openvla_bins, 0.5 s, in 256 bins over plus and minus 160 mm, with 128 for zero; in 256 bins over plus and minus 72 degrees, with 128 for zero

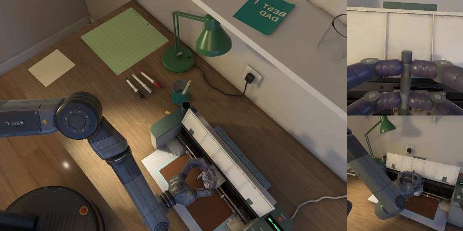R -92 399 601, 44 -67 60, 89 40 -20, 151, tips 22 -87 176, 22 87 176, -22 87 176, -22 -87 176. L 140 195 984, 82 -50 25, 57 74 -37, 6, tips 22 14 155, 22 -11 155, -22 -13 155, -22 13 155. Camera 1122, 3 -44 -90

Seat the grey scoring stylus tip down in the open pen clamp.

128 128 128 128 128 128 255 128 128 128 128 128 128 128 128 128 128 128 128 128 130 130 128 128 128 0 128 128 128 128 128 128 128 128 128 128 128 128
